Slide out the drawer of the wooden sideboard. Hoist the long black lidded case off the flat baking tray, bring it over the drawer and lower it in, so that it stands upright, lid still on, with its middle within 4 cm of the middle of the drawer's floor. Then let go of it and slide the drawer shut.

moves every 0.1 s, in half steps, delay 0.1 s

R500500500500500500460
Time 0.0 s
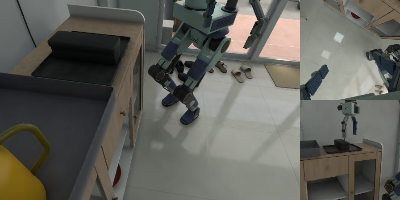C547 R559569379500600500440500580138e571482465

R495506498499502503460
R487514498498504505460
R472532495497508511460
R456550491495514516460
R442566487494520522460
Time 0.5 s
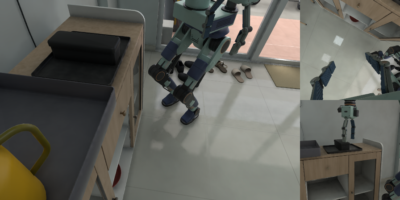C547 R555574379494600498444498583094e572483464

R433574487494522526464
R430576486492524527500
R429578487491524528500
R429578487491522528500
R428580486492524530500
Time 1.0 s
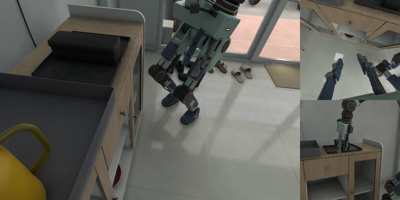C547 R536595375469595497465492593050e576490456

R429580485492524530500
R428580486492524530500
R428578486491524528500
R430576486492522527500
R429578487492522530500
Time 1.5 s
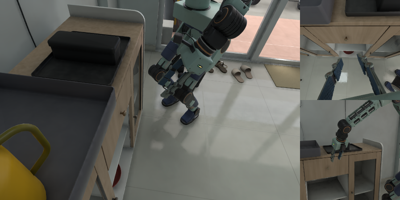C547 R516617372445583501489492599050e584509441

R429578487492522530500
R433574487492522527500
R438570487493520525500
R451552491493514520500
R468534495493510513500
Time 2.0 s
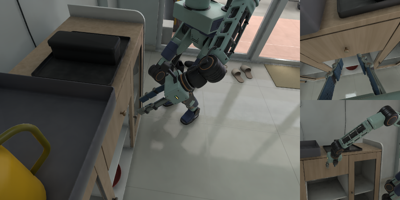C547 R498637368427567510511497599050e585540428

R485518497497504506500
hold
R500500500500500500500
hold
R500500500500500500494
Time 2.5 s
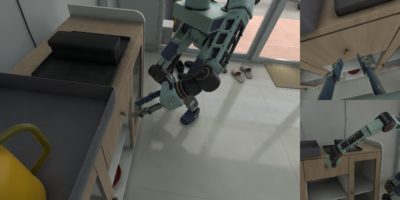C547 R495640368424564511514500599050e583549427

R497504499
R488508500
R475516500
R463522500
R461524499500498500500
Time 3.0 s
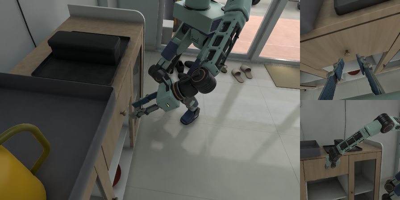C547 R491642368424564511515500599044e581551426

R468520500
R477516499
R484514500497500499460
R489508501497500499460
R497502502500500500460
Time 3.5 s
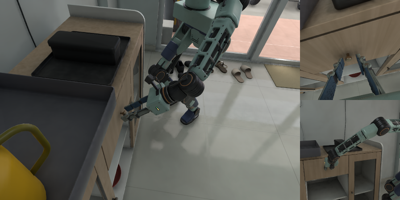C547 R484647368424565510514501599033e575556425

R500500500500500500467
hold
hold
hold
R506500506
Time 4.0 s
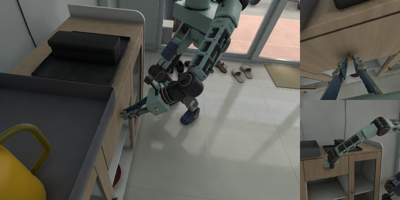C547 R484647367424565509513501599021e575556425

R515500506
R533500502
R556500501
R579500497
R596500494
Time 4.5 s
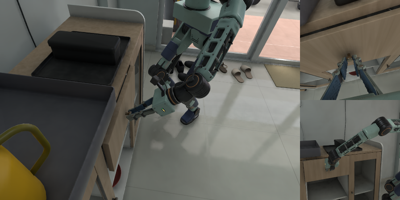C547 R491647366424564509513501599021e578555426

R609500494
R613500494
R615500493
R618500493502500499500
R618500493
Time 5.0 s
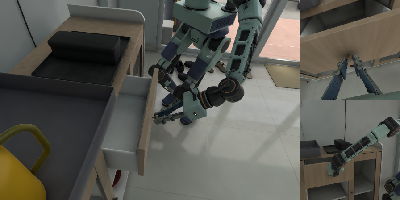C547 R518647362424564509513501599021e591557428

R620500492
R613500494
R612500495
R598500495502502499500
R583500497
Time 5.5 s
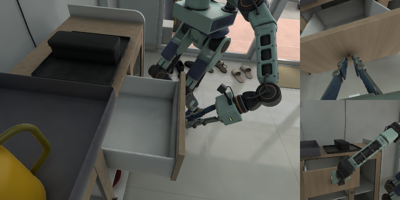C547 R547647358424564510513501599021e600563431

R560500501
R540500502
R524500505
hold
hold
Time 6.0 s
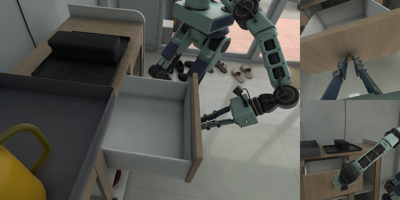C547 R557647357423564510513501599021e598571431

R500498500500500500500
hold
hold
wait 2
R500498500500500500523
hold
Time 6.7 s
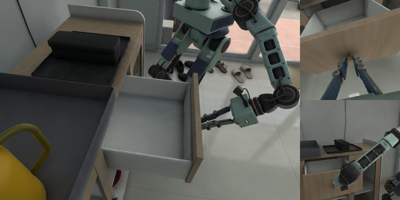C547 R557647357424564510513501599021e598572431

hold
hold
hold
hold
R505498502
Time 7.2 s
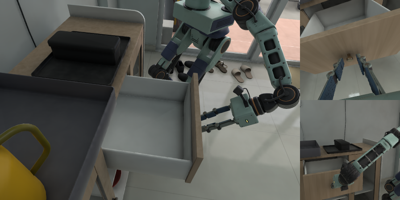C547 R557647357424564510513501599044e598571431

R516488505501502497500
R525470504501502493540
R528446500500502488540
R526422497499500487540
R513406499499500487540
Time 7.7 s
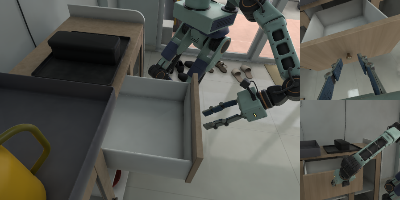C547 R563638357428568510514500599059e601563432

R499398503498500485540
R490398506498500485540
R478400510498500485533
R462408519499500487500
R445418529499502487500
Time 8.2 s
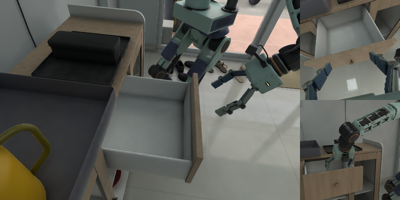C547 R560611359438578508514500599126e604533436

R433434536498502485500
R421450542498500485500
R415466548499500487500
R413474549499500487500
R412478547498500485500
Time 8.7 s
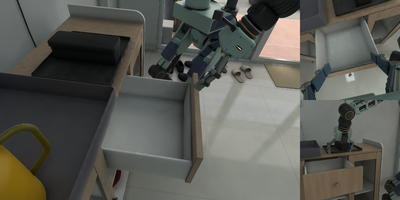C547 R539596370450586507514500599126e594507445

R410478548498502485500
R410480548501502486500
R410478548501500486500
R410478548498500485500
R409478551498500485500
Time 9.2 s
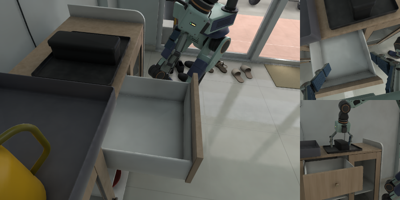C547 R512590385464593506514499599126e574491454

R411478550498500485500
R414480546498500485500
R408482549498500485500
R407486550498500485500
R408488549499500487500
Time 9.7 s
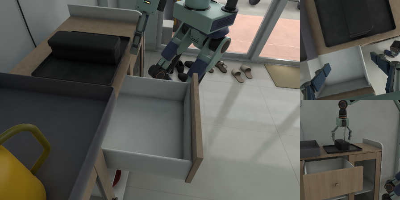C547 R490585398477597504514499599126e560487459

R410490548498500488500
R410496548497500486500
R406500553498502485500
R408504549498500485500e428532499
R414504546499500487500e428536499
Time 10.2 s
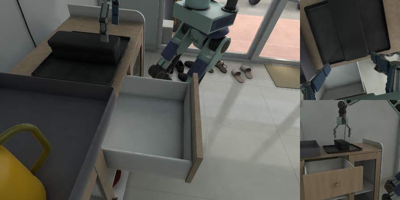C547 R464583412491600503514499599126e540490462

R420504545498500488500
R436504536499500489500
R456502525499500494500
R478502510
R493500504
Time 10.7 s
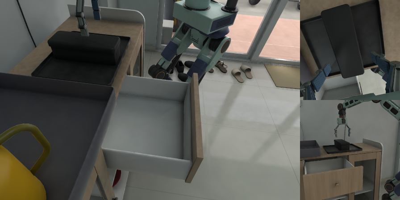C547 R447584422501600501513499599126e523499463

hold
hold
hold
R500500500
hold
R493508499
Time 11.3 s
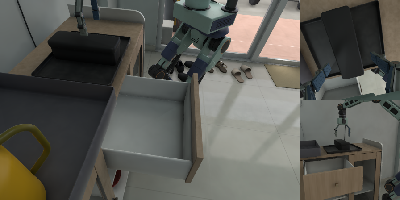C547 R447584422501600501513499599126e522499464

R487520498500502500500
R476544495
R468562495498502501500
R466576496
R476580498
